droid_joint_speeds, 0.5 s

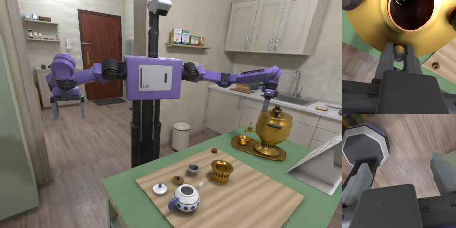R joints 141 114 56 132 -35 -148 83, 320 -430 283, 0 0 -100, 0 -100 0, 94. L joints 147 104 50 88 -52 -134 78, 370 631 277, 0 0 -100, 65 -76 0, 19. Torso joints 836. Base. Camera 1149 -284 578, -88 34 -34, 34 94 6

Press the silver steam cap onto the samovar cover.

[0.00, -0.01, -0.01, 0.00, 0.00, 0.01, 0.00, 0.00, 0.01, 0.03, -0.06, 0.00, -0.10, 0.11, -0.08, 1.00, 0.000, 0.000, 0.000, 0.000]
